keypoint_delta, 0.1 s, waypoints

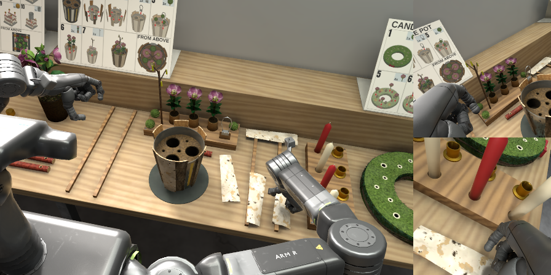R 293 892 591, -24 94 25, 94 29 -19, 38, tips 15 10 114, 15 83 116, 6 43 74, -10 40 66, -21 39 60. L -263 620 671, 39 92 -2, -44 17 -88, 39, tips 15 -10 115, 15 -84 116, 6 -44 74, -10 -40 66, -21 -39 60. Base. Camera 1796, 4 73 68, 100 -6 0

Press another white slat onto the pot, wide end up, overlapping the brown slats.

R498527501507504498509500498t500500500i500500500m500500500r500500500l499500500 L500500499497502499502499506t499500500i500500500m500500500r500500500l499500500 B500500500
